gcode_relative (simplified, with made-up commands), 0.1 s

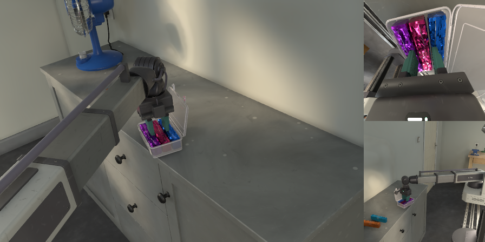R 628 396 53, 0 0 -100, 96 -28 0, 34. Base. Camera 170 -412 644, 47 70 -53, 79 -61 -10

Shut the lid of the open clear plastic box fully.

G91 G1 X0.0 Y0.0 Z1.5
